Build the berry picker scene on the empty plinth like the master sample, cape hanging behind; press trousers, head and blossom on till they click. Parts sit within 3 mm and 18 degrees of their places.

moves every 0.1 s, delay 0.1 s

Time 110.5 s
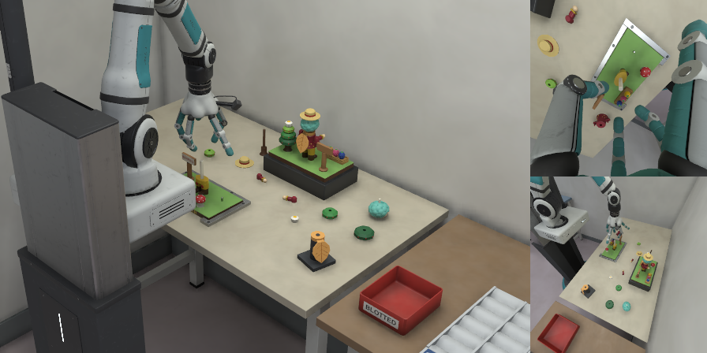C531 R459747719500600501409500459057t500463646i611464630m521529646r479529646l389464631e435614650

R530484541499528501500
R531488542500529500500
R531490542500530500500
R530491542500530500500
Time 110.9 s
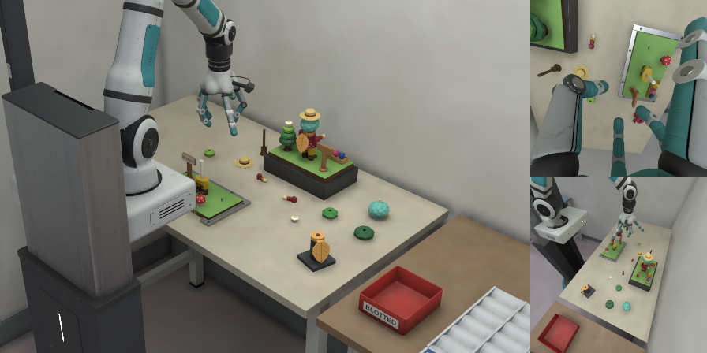C531 R472740737499600499400499500059t500462646i612463630m522530647r478530646l387463629e439617659

R530493542500530500500
R531495542501530499500
R531497542501530499500
R530499542501530500500
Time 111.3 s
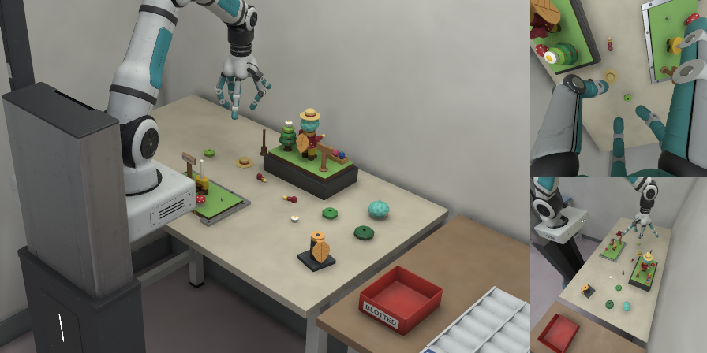C531 R486737757499600499411500546059t500462646i612463629m522530647r478530646l387463629e447627673

R529506540501529500500
R527515536501525499500
R521530528501515499500
R514541520501506500500
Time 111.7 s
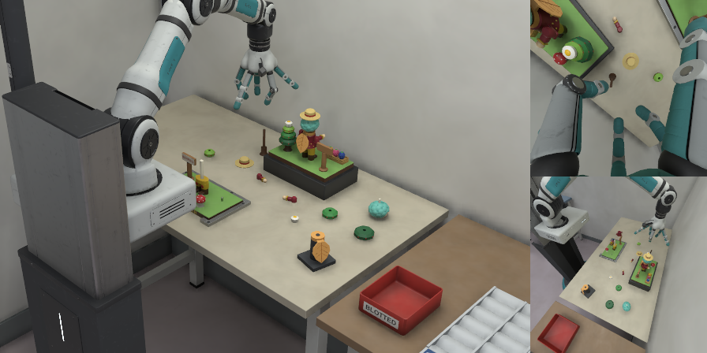C531 R498743774499600500436500577059t500462646i612463629m522530647r478530646l387463629e455642687

R508544511
R504541504
R501532500
R500522499
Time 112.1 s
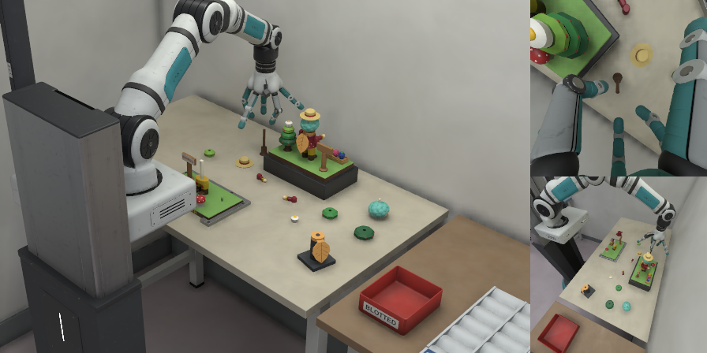C531 R501762779499600500438500579059t500462646i612463629m522530647r478530646l387463629e460656695

R500511499
hold
hold
hold
hold
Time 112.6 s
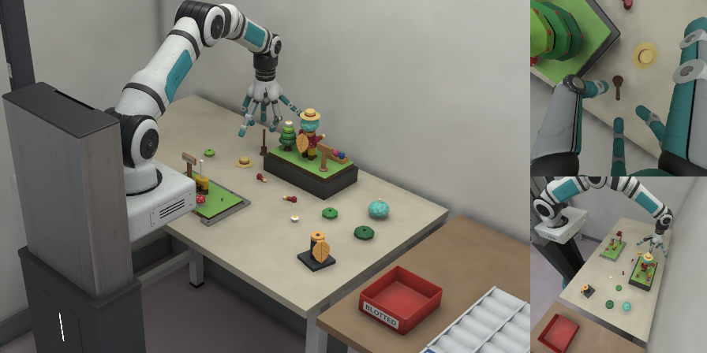C531 R501766779499600500438499579059t500462646i612463629m522530647r478530646l387463629e461659697

R500508498500500499500t500501500m499499500r501499500
R500518497t500504500m497496500r503496500
R500526498500501499500t500508500m495493500r505493500
R501529499t500510500m494491500r506492500
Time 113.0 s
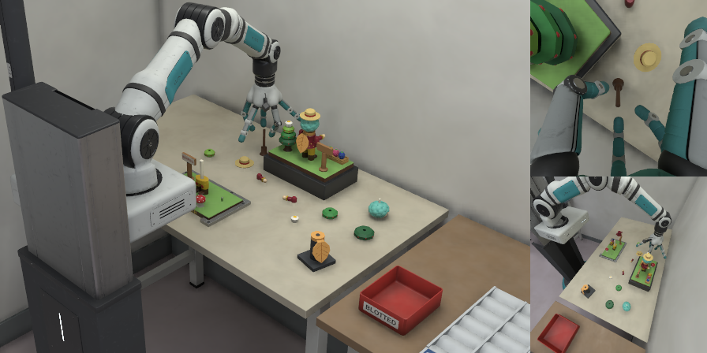C531 R501772779500600500438500579054t500465646i612463629m520528647r480528646l387463629e461660697

R500529499t500511500m493491500r507491500
R500525498t500511500m493490500r507491500
R500518498t500511500m493490500r507490500
R500512498t500511501m494491500r507491500
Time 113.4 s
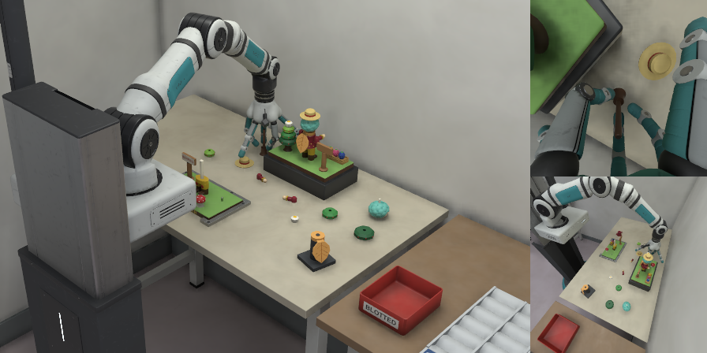C531 R501784779501600500439501579027t500479646i612463629m512517647r487518647l387463629e462668700

R500506499t500504500m497495499r503495499
Rt500504500m497496499r503496499
Rt500504498m497497498r502497498l501500500
Rt500508495i496501503m495495496r504495496l503501503
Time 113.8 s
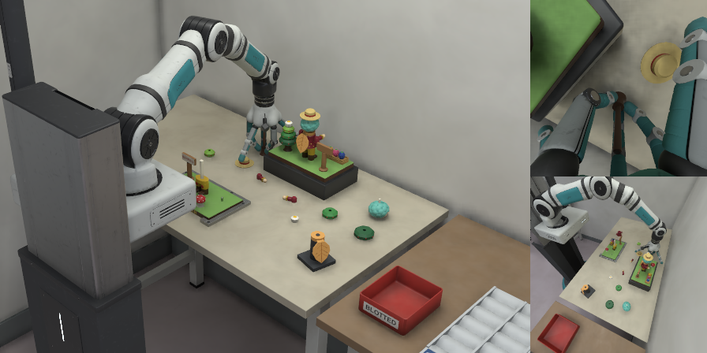C531 R501787779501600500439500579015t500484648i612463629m509512647r491512647l387463629e463670701

Rt500511493i494502505m494492494r506492494l506502505
Ri494502505r506492495l507503506
Ri494502505r505493496l507502505
Rt500509495i494502505m495493496l506502505
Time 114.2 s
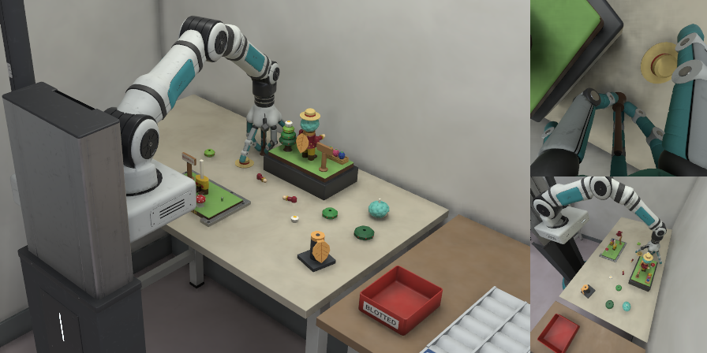C531 R501787779501600500439500579013t500486646i607465634m508511647r491512646l395466636e463670701

Ri494502504l506502504
Ri494502504l506502504
Ri494502504l503501502
Ri494502504l504502502
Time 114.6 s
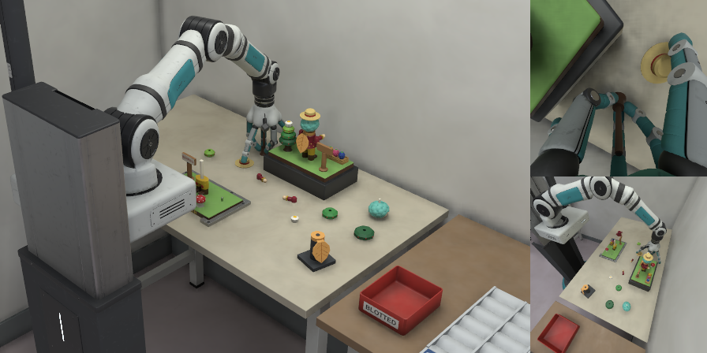C531 R501787779501600500439500579013t500486646i599467639m508512647r491512647l402468641e463670701

R500497498i493502504
R500489498
R500479498i496502502l504501502
R498467495500501500500i497501501l505501502
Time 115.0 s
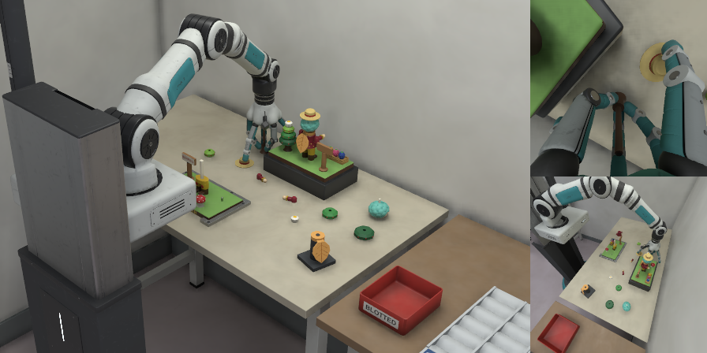C531 R501784779501600500439500579013t500486646i592470644m508512647r491512647l406470643e463669700

R496457490500503500500
R494451484500505500500i498501501l503501501
R493450479500506500500
R491450477500507501500
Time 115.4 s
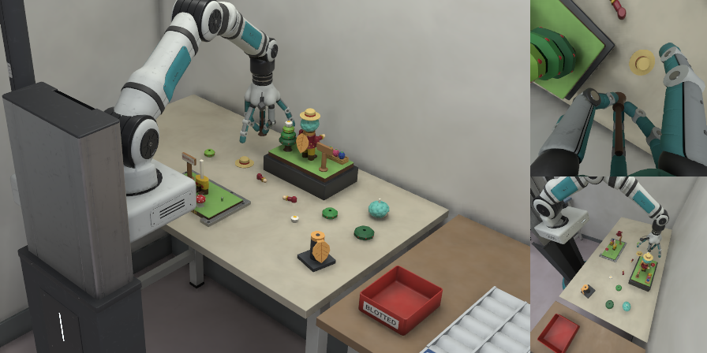C531 R499765774501600500443500582013t500486646i590471645m508512647r491512647l411471645e460655695

R491451476499508501500
R490452474499509500500
R489454472500510500500
R487460466500512501500
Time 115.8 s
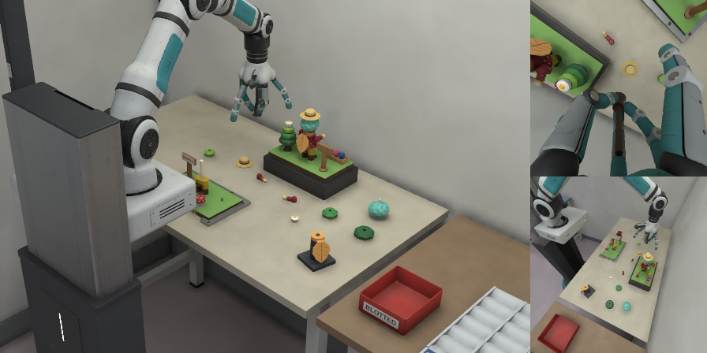C531 R495744763501600501455500589013t500486646i589471645m508512647r491512647l411471645e454637683

R485469459499514501500
R483486455499515501500
R482504453499516500500
R482516453499516500500
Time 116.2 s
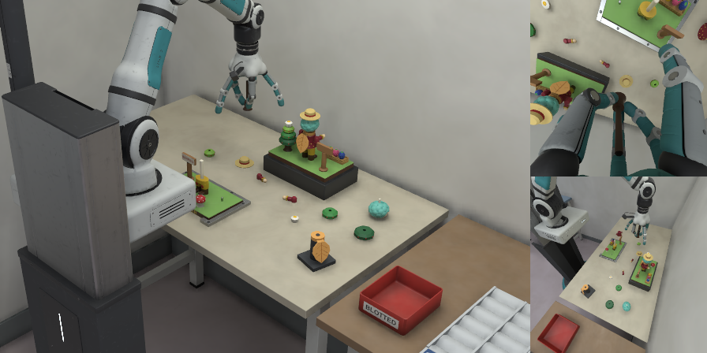C531 R488734745500600500475500597013t500486646i589471645m508512647r491512647l411471645e447623667

R482522453500516501500
R483525454500515501500
R483526455500515500500
R484529458500514500500
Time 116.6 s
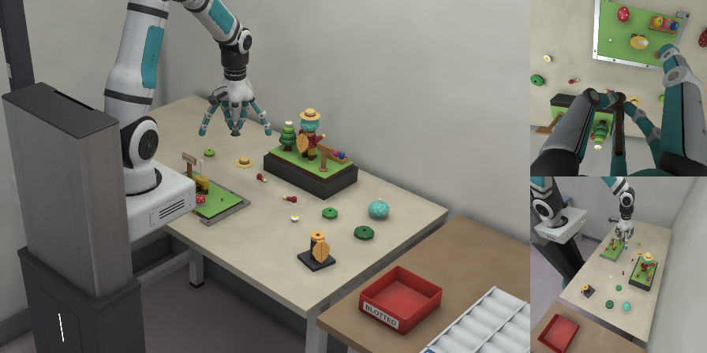C531 R480745725500600500499500600013t500486646i589471645m508512647r491512647l411471645e443617657

R485533462500513500500
R488540468499511500500
R491545475499508500500
R493543482500506501500
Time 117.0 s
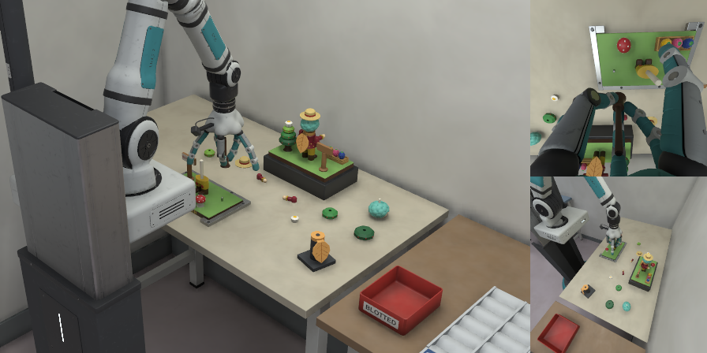C531 R474761710500600500518500598013t500486646i589471645m508512647r491512647l411471645e443617655

R495537486500504500500
R498528491500502500500
R499519496
R500509498
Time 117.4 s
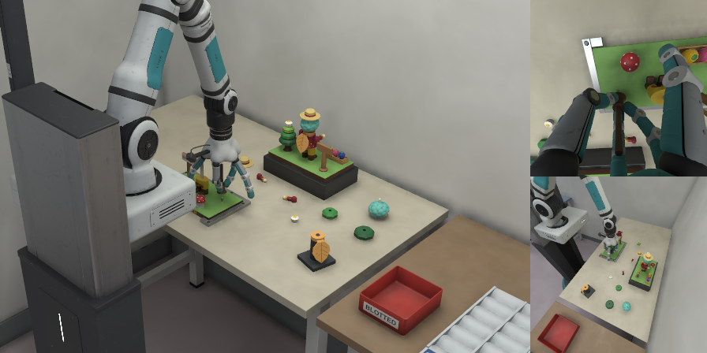C531 R472777705500600499523501597013t500486646i589471645m508512647r491512647l411471645e449622665

hold
hold
R500499499
hold
R500499499501501500500
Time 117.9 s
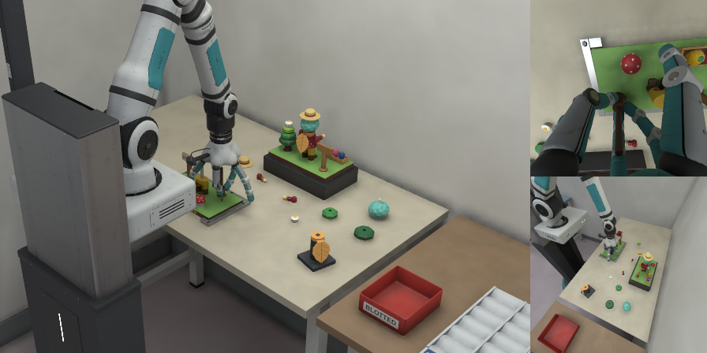C531 R472778705500600500523501597013t500486646i589471645m508512647r491512647l411471645e450624667

R501500498
R501501498501500499500
R500502498
R500502498
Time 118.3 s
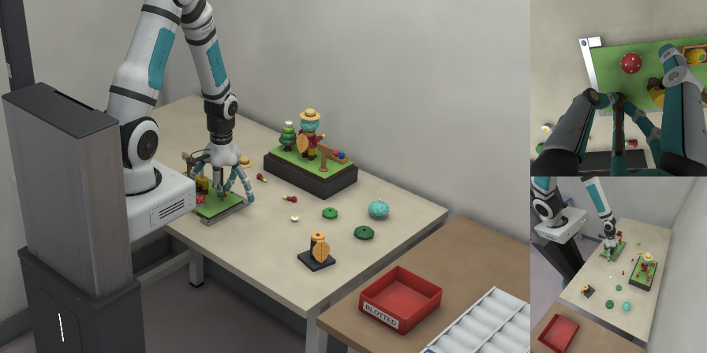C531 R473779705500600501524499597013t500486646i589471645m508512647r491512647l411471645e450624667

R500502499
R500502499
R500501499
R500501499
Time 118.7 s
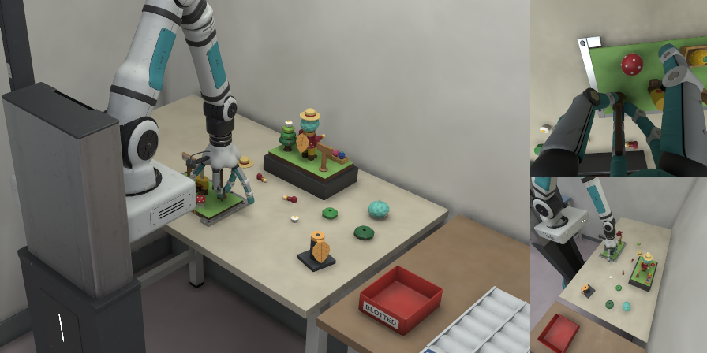C531 R473780705500600501523499597013t500486646i589471645m508512647r491512647l411471645e451625668

R500502499
R500503499
R500503498
R500503498
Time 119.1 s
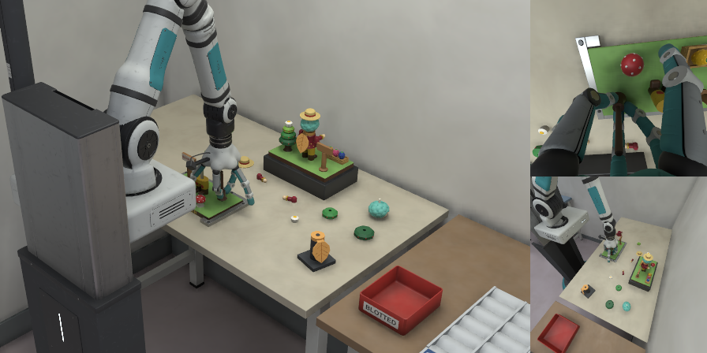C531 R473781705501600501523499597013t500486646i589471645m508512647r491512647l411471645e451625669

R500503498
hold
R500500499
hold
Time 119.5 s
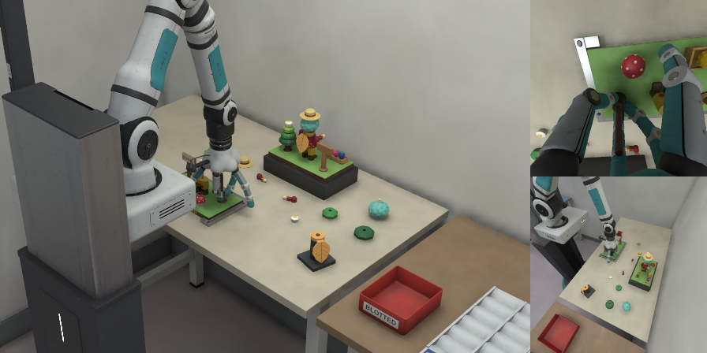C531 R473783705500600501523499597013t500486646i589471645m508512647r491512647l411471645e452626670

hold
Rt500507496m496494496r504494496
R500500499t500502499m499498499r501498499
Rt500499500m500501500r500501500
Rm500501500
Rm500501500r499501500
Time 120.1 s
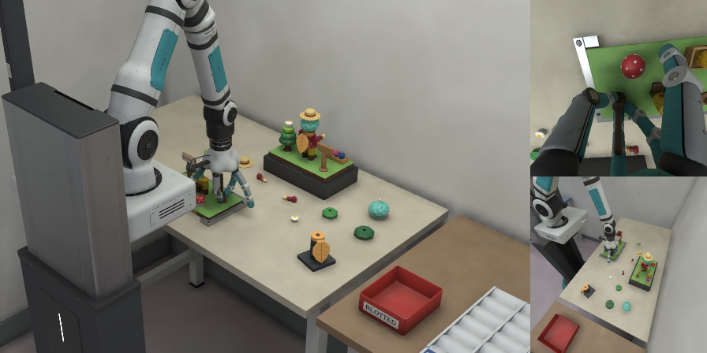C531 R473783705501600501523499597016t500484647i589471645m509512647r491513647l411471645e452627670

R500498498t500499500m501501500r499501500
R500490498t500497500i502499499m502503500r498502500l498499499
R500480498t500493500i509497495m504506500r496505500l491497495
R500469499t500491500i513496492m506508500r495507500l487496493
